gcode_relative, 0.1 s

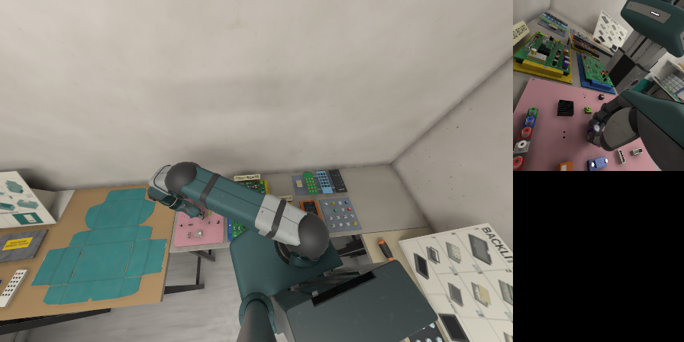R 376 332 830, 7 -12 -99, -78 -63 2, 9, tips 15 35 125, 24 58 126, 7 59 126. Base. Camera 6 151 1684, 51 -18 -84, -32 -95 0

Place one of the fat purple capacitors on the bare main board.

G91 G1 X0.0 Y0.0 Z1.2 A0.0 B0.0 C0.0 S0.0
M100 (index) -0.2 -1.0 -0.7
